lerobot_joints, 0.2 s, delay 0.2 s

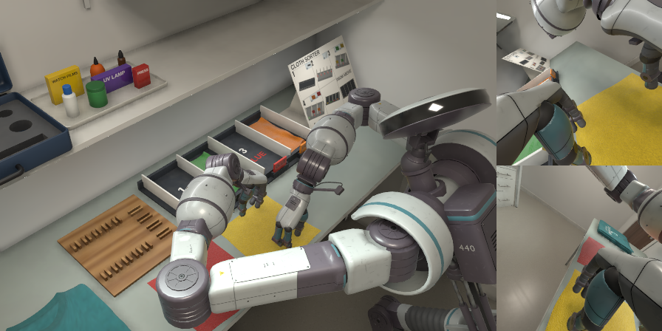R joints 116 25 -88 133 72 -58 18, 412 165 53, 0 1 -100, -3 100 1, 40, tips 17 8 153, 30 68 154, 6 68 155. L joints 116 60 -85 119 106 -57 -35, 600 126 57, 0 -2 -100, -4 100 -2, 40, tips 16 -8 153, 30 -68 155, 6 -68 154. Torso joints 310. Base. Camera -143 965 1131, 53 -57 -63, -72 -69 2
{"right_j1.pos": 115.9, "right_j2.pos": 25.4, "right_j3.pos": -88.3, "right_j4.pos": 133.2, "right_j5.pos": 71.5, "right_j6.pos": -57.6, "right_j7.pos": 18.5, "right_grip.pos": 34, "right_thumb_x.pos": 16.8, "right_thumb_y.pos": 8.0, "right_thumb_z.pos": 153.1, "right_index_x.pos": 29.7, "right_index_y.pos": 68.1, "right_index_z.pos": 154.5, "right_middle_x.pos": 5.9, "right_middle_y.pos": 68.4, "right_middle_z.pos": 154.6, "left_j1.pos": 116.4, "left_j2.pos": 60.1, "left_j3.pos": -85.2, "left_j4.pos": 119.5, "left_j5.pos": 106.2, "left_j6.pos": -57.0, "left_j7.pos": -35.0, "left_grip.pos": 34, "left_thumb_x.pos": 16.5, "left_thumb_y.pos": -7.9, "left_thumb_z.pos": 153.3, "left_index_x.pos": 29.7, "left_index_y.pos": -68.2, "left_index_z.pos": 154.8, "left_middle_x.pos": 5.5, "left_middle_y.pos": -68.4, "left_middle_z.pos": 154.1, "t1.pos": 310.0, "forward.pos": 0.0, "left.pos": 0.0, "turn_left.pos": 0.0}

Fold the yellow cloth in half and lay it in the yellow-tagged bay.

{"right_j1.pos": 114.9, "right_j2.pos": 26.1, "right_j3.pos": -89.1, "right_j4.pos": 133.5, "right_j5.pos": 70.2, "right_j6.pos": -57.3, "right_j7.pos": 18.1, "right_grip.pos": 33, "right_thumb_x.pos": 17.0, "right_thumb_y.pos": 7.7, "right_thumb_z.pos": 153.1, "right_index_x.pos": 29.7, "right_index_y.pos": 68.6, "right_index_z.pos": 154.5, "right_middle_x.pos": 5.9, "right_middle_y.pos": 68.7, "right_middle_z.pos": 154.5, "left_j1.pos": 115.3, "left_j2.pos": 59.6, "left_j3.pos": -85.5, "left_j4.pos": 119.1, "left_j5.pos": 105.2, "left_j6.pos": -56.2, "left_j7.pos": -35.1, "left_grip.pos": 33, "left_thumb_x.pos": 17.0, "left_thumb_y.pos": -7.7, "left_thumb_z.pos": 153.2, "left_index_x.pos": 29.8, "left_index_y.pos": -67.8, "left_index_z.pos": 154.1, "left_middle_x.pos": 5.5, "left_middle_y.pos": -68.6, "left_middle_z.pos": 155.0, "t1.pos": 309.9, "forward.pos": -0.1, "left.pos": 0.0, "turn_left.pos": 0.0}
